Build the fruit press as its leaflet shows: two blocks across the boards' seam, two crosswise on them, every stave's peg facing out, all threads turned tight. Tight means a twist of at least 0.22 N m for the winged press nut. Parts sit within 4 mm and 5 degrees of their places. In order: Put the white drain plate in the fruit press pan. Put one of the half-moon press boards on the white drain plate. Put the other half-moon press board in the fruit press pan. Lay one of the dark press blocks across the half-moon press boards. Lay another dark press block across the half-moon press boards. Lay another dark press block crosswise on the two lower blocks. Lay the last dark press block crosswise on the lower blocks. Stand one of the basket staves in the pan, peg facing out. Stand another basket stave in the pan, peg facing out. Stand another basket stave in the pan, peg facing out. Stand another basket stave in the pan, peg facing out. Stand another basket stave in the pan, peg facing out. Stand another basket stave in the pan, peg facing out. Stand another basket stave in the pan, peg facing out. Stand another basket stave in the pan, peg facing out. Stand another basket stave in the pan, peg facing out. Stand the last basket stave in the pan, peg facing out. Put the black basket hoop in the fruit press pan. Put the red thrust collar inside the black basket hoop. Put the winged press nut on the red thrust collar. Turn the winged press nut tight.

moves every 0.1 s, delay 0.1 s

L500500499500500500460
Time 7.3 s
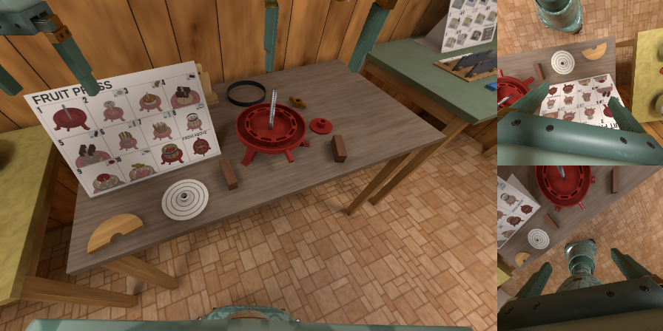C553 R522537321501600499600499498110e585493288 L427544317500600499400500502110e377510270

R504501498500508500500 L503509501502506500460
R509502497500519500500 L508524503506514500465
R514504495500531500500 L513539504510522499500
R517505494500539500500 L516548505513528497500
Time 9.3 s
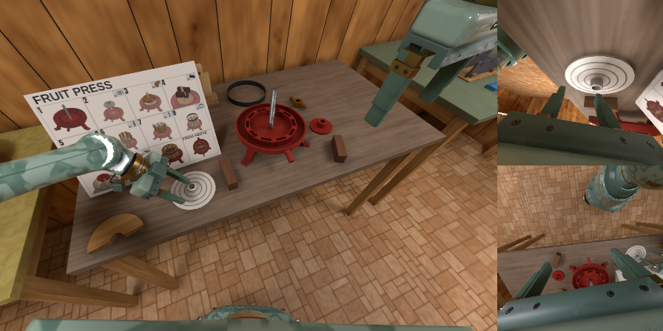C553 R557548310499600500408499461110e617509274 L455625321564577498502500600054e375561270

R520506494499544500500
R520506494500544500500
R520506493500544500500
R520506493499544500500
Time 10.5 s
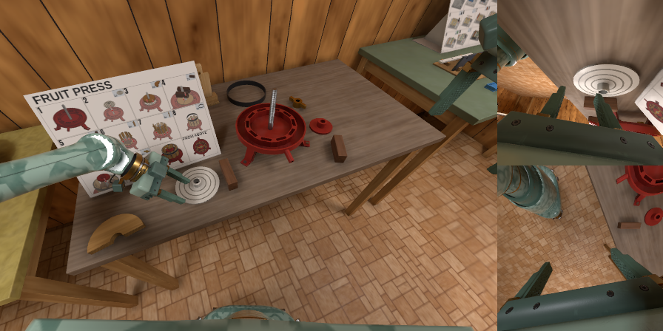C553 R582556303499600501495499600110e631523257 L455625321564577499502500600054e375561269

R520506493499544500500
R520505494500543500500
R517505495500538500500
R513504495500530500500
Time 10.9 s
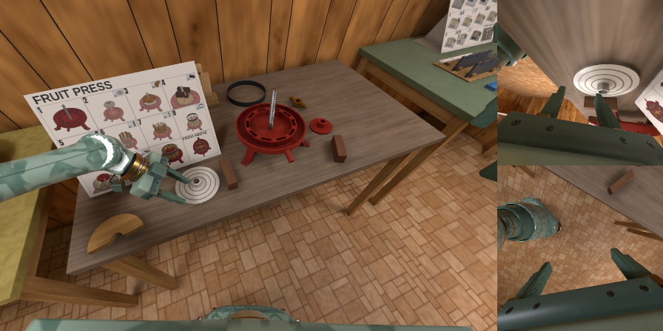C553 R590558301500600500554500584110e634528250 L455625321564577499502500600054e375561269

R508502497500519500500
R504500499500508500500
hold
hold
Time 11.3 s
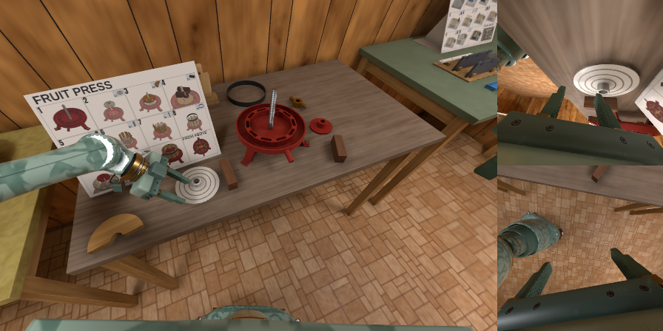C553 R593559300500600500572500569110e635529247 L455625321564577499502500600054e375561269

L501499501
R499500499 L505497509
L510494518500500499500
R500500500 L515491527
L516492529
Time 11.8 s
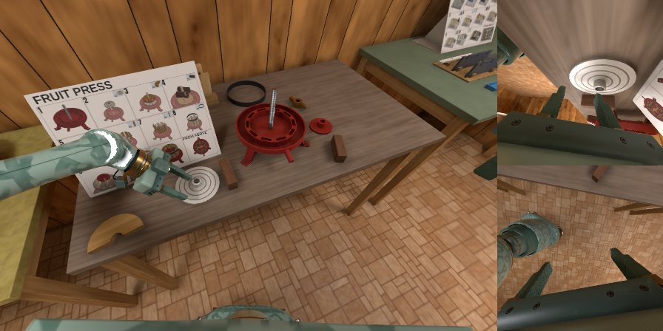C553 R593559300500600500572500569110e636529247 L457624325565576499502500600054e377562272

L512500522
L506509511
L501509503
hold
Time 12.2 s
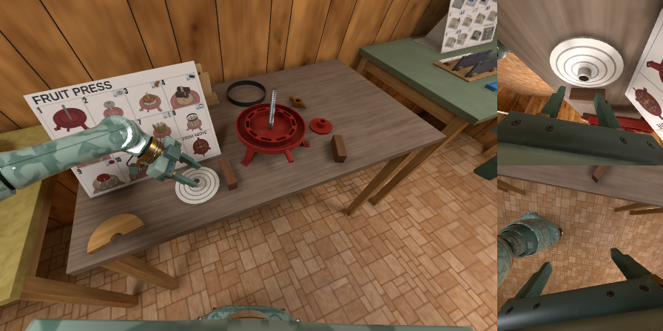C553 R593559300500600500572500569110e635529247 L462624334565576498502500600054e383564279

hold
hold
hold
L501509499
L501517499
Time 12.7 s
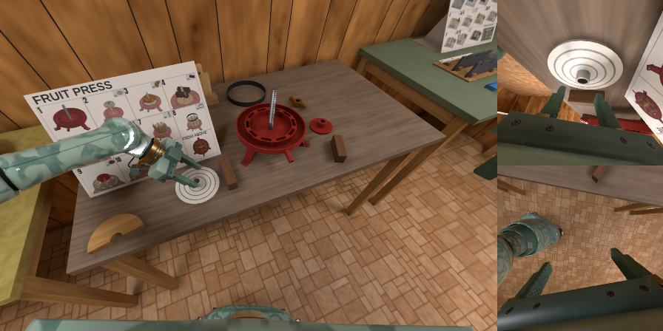C553 R593559300500600500572500569110e635529247 L462625334565576499502500600054e384565279

L501520499
L500516500
L500509500
L500503500
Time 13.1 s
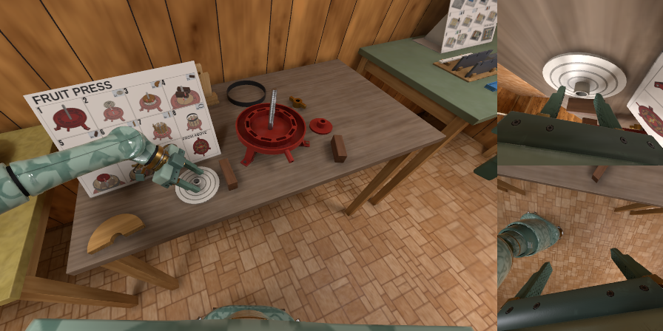C553 R593559300500600500572500569110e635529247 L462632334565576499502500600054e386568279

hold
L500500499500499500460
L500499499500500500460
L500499499500500500460
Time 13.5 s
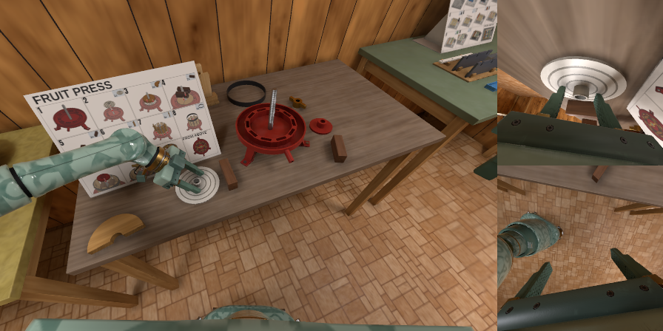C553 R593559300500600500572500569110e635529247 L462633334565576499501500600052e386569279

L500499500500500500474
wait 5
L500499499
hold
hold
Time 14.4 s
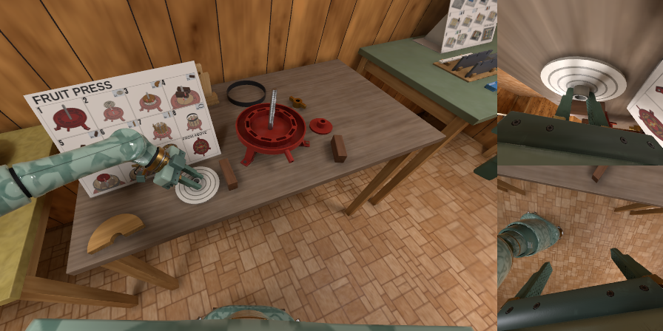C553 R593559300500600500572500569110e635529247 L462633334565576499501500600026e386569279

hold
L501484501500499500500e495489502
Re499497498 L502467502500497500500
L505453505500494501500
L508446507500490500500
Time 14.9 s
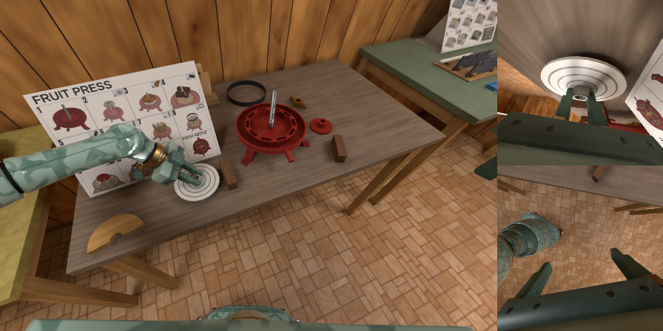C553 R593559300500600500572500569110e635529247 L463627334565576500499500600026e384565279

L509444509500488500500
L509443510500488499500
L510443511500488499500
L513444512501487500500
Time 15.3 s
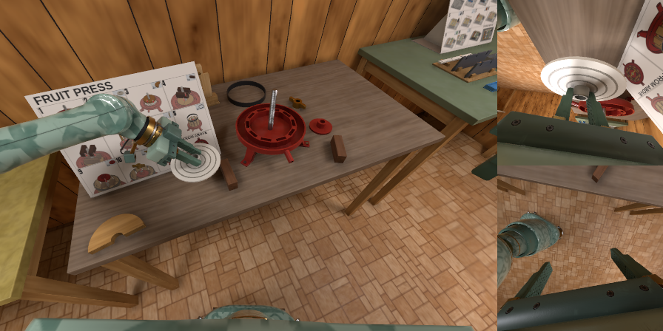C553 R593560300500600500572500569110e635529247 L466605338563577510484500599026e381555281

L519447516501486500500
L524452521500485500500
L530460526500485500500
L535468530500485500500e530478529
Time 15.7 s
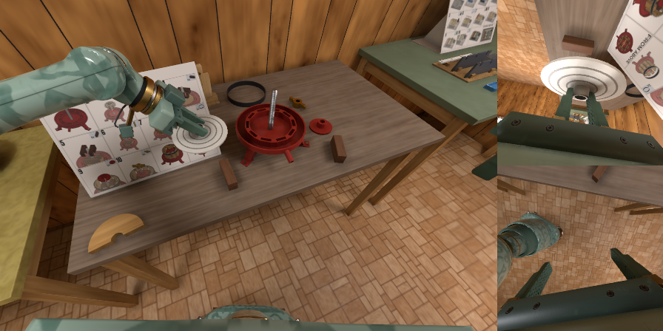C553 R593560300500600500572500569110e635529247 L473583344560577523465500594026e384545287

L540478534501485499500
L543487536501485500500
L544493536501486500500
L544497536501487500500
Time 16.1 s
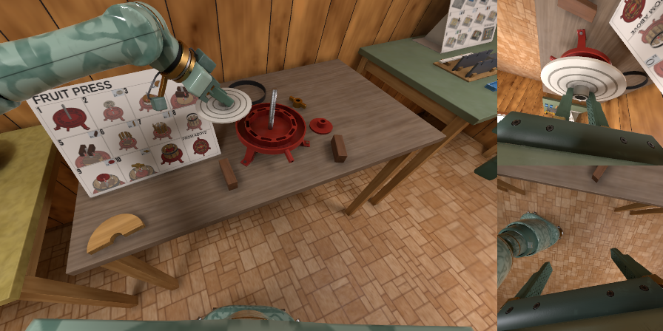C553 R593559300500600500572500569110e635529247 L489573358554577535446500584026e400537299

L543499536501487500500
L543500536501487500500
L543500536501487500500
L541501534501488500500
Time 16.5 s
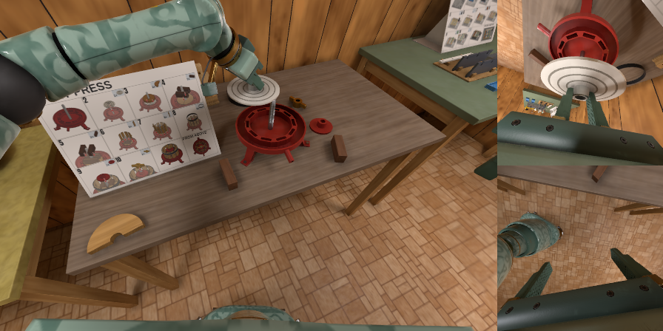C553 R593559300500600500572500569110e635529247 L507572373546577544431500573026e423535308

L532507525501491500500
L520512516501494500500
L508510508
hold
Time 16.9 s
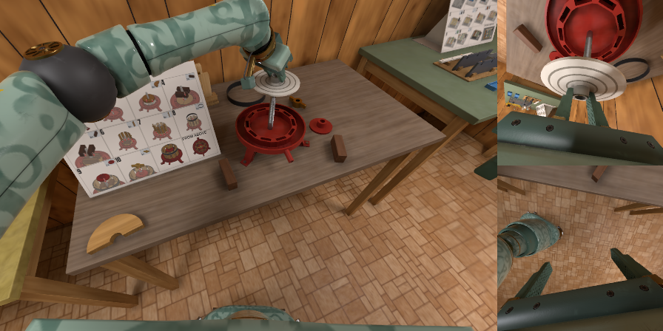C553 R593559300500600500572500569110e635529247 L521575384540577550422499563026e445536309

hold
hold
hold
hold
L499500500
